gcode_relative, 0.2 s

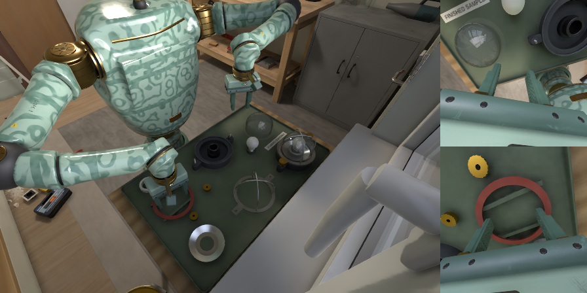R 419 -222 31, 0 0 -100, -20 -98 0, 76. L 357 157 148, 0 0 -100, -55 -84 0, 45. Base. Camera 758 -354 649, -47 47 -75, 71 70 0

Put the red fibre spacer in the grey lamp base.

T1 G91 G1 X-0.4 Y-0.3 Z-5.5 A0.0 B0.0 C0.0 S75.5
T2 G91 G1 X5.1 Y2.5 Z-0.8 A-0.1 B0.0 C-21.1 S45.0
